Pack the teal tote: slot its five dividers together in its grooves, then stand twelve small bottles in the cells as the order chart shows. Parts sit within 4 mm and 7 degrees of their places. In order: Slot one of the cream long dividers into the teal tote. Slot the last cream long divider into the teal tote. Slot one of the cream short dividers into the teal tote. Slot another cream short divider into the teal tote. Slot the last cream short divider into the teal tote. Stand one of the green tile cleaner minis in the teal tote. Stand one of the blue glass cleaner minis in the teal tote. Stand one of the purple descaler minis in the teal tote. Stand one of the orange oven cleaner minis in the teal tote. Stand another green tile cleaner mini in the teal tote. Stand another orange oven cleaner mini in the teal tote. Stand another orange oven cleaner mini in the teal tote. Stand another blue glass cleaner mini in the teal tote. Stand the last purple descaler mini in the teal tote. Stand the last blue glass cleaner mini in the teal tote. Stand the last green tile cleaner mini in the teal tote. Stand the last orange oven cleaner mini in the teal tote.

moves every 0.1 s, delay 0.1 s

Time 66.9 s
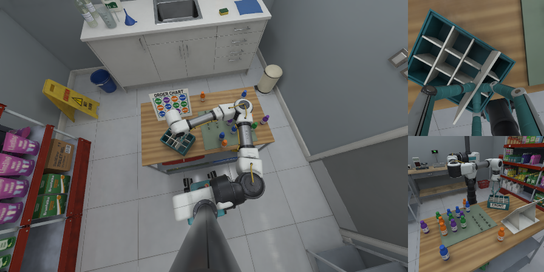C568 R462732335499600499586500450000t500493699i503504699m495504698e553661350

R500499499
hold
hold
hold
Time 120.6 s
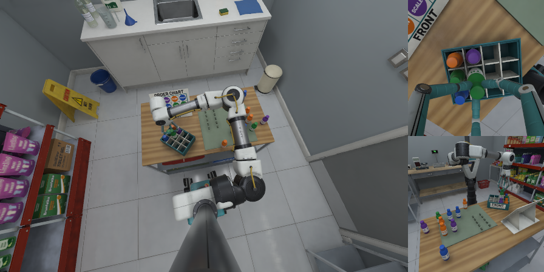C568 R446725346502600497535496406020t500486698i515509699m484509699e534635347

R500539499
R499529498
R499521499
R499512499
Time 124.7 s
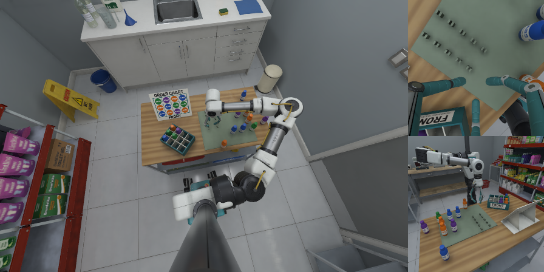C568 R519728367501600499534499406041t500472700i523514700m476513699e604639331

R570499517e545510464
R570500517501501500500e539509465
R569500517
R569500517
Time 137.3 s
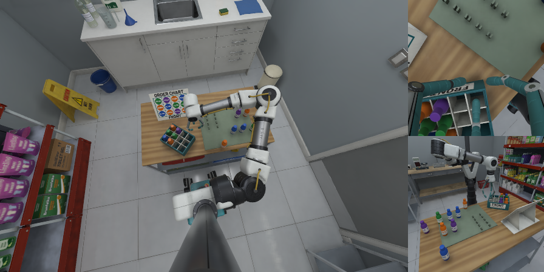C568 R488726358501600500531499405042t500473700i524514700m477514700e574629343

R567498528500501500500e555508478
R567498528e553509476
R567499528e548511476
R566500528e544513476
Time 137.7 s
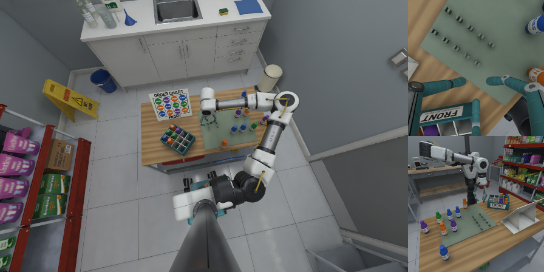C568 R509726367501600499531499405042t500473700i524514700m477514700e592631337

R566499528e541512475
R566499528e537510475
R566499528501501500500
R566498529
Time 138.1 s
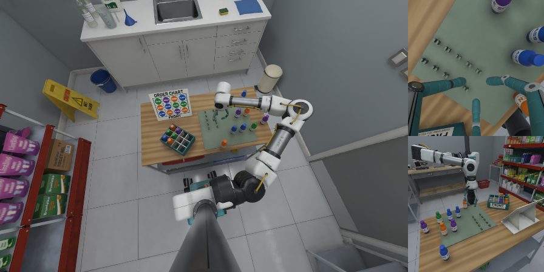C568 R531726377500600499530499405042t500473700i524514700m477514700e606634329

R567499528
R567499528e522509481
R566500528
R566500528
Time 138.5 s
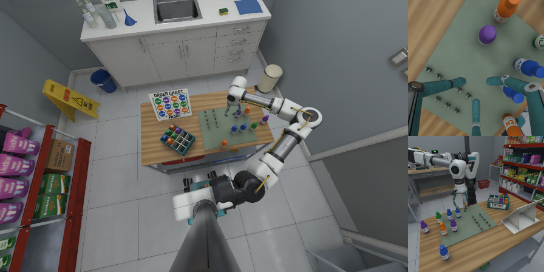C568 R554726388500600500530500404042t500473700i524514700m477514700e616638320

R566501528
R565503528e508509493
R563506527500501500500e504505496
R554508523
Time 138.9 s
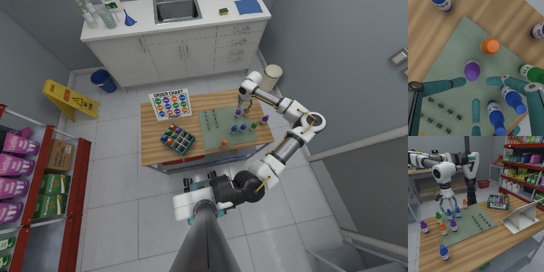C568 R573727397500600499530500404042t500473700i524514700m477514700e619641318

R541511517
R526510510501500499500
R513507504
hold
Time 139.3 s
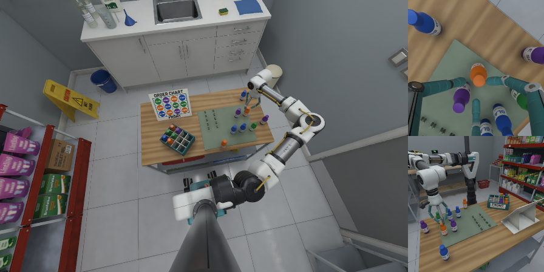C568 R589731404499600499529499404042t500473700i524514700m477514700e619643318

hold
hold
hold
R499508498t500505500i495497500m504497500
R499516498
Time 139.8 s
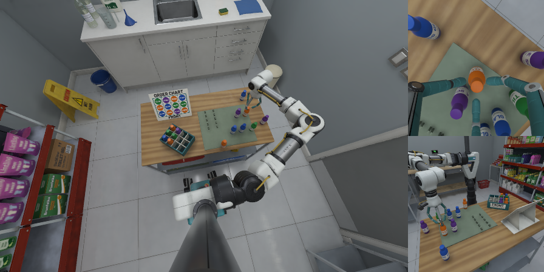C568 R589732405500600500529500404042t500473700i524514700m477514700e619643318

R499519498t500505500i495497500m504497500
R499514499t500505500i495497500m505497500
R498507499t500505500i495497500
R499503498t500505500i495497500m505498500
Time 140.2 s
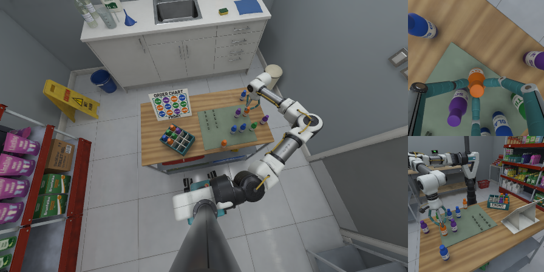C568 R589737404500600500529500404027t500480700i517510700m483510700e619645319

Rt500505500i499499500m501500500
Rt500505500
Rt500503499i494497498m505497498
R499499499t500507497i486492495m513492495
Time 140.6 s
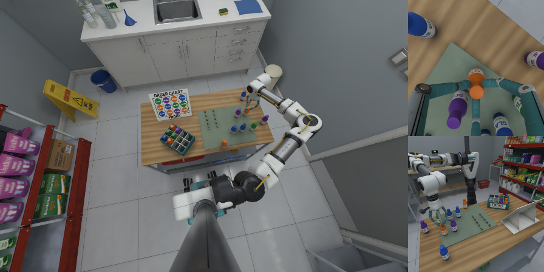C568 R589738405500600500529500404023t500485700i517510700m483510700e619645319

R499498499t500512495i480488492m519489493
R499496499t500513495m519490493
R499488498i481490493
R499478498
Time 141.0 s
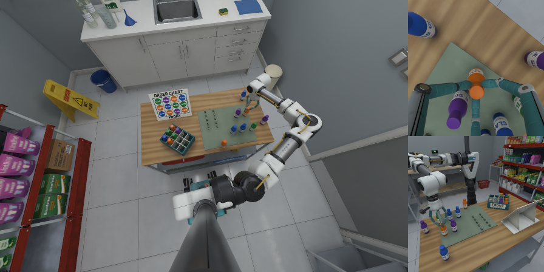C568 R589738404500600500529500404020t500485699i515509699m485508699e619645319

R498462498
R495448497e500485497
R490437496e499480496
R485432493e497478498
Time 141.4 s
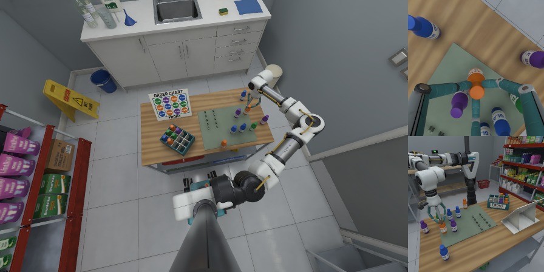C568 R589726404500600500529500404020t500485699i515509700m485508699e620641317

R476433489
R466438485
R454452480
R444467476499500500500e491485505
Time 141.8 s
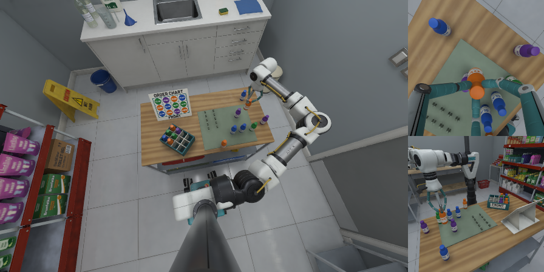C568 R581705401500600500529500404020t500485699i515509700m485508699e619634316

R437482473e489487508
R433491472499500500500e487488510
R432496471e485489512
R432498470499500500500e483489513
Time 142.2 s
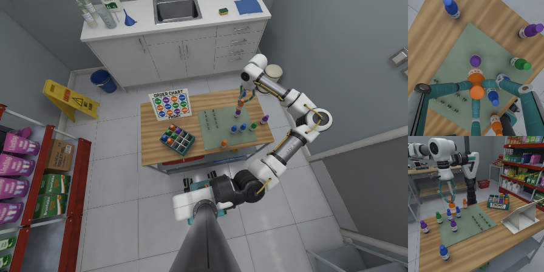C568 R561699393500600500529500404020t500485699i515509700m485508699e615630319

R432499470m519491493e480489515
R432499471e477489517
R432499471e474488518
R432499471e471488519
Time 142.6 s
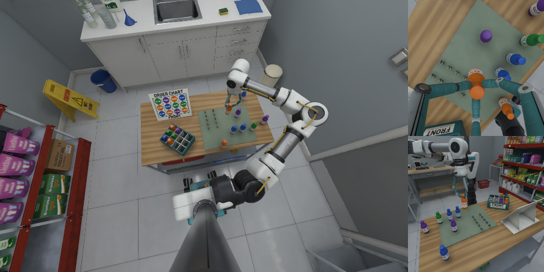C568 R540700383501600499529499404020t500485698i515509700m485509699e607625324

R432500470499500501500e468487519
R432500470e464487520
R432500471e461488520
R432500471499500500500e458489520
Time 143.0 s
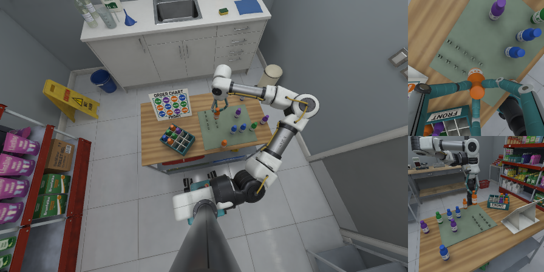C568 R521700375501600499529498404020t500485698i515509700m485509699e599622329

R432501471e455489519
R432502470e453490518
R432503470e451491516
R432503471e448493515
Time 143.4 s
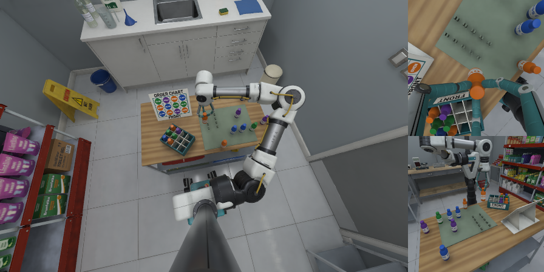C568 R497701365501600498529498404020t500485698i515509700m485509699e579616337

R433505471e446494513
R434506472e446496511
R439508473e448499509
R446510476e454503508
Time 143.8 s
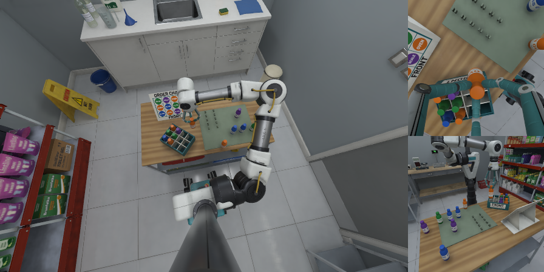C568 R479702357501600498529497404020t500485698i515509700m485509699e566614340

R459511482e465505506
R471511487e476505504
R484508492499500501500t500511496i480490492m519492493
hold
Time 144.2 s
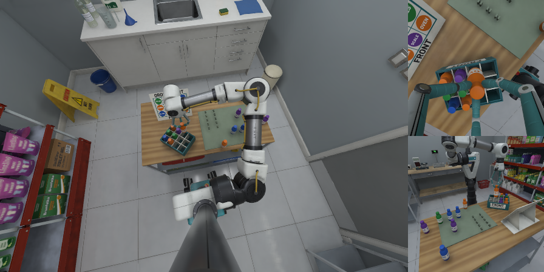C568 R464706351501600498529497404020t500485698i515509700m485509699e553615342

hold
hold
hold
hold
